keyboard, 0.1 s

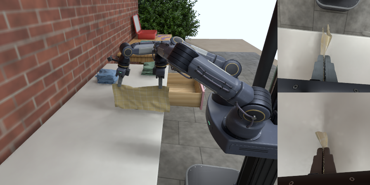R -132 462 1014, -25 97 4, 16 0 99, 2. L 117 461 972, 1 100 0, -16 0 -99, 2. Base. Camera 1457, -1 46 89, 100 3 0

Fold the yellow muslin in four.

-
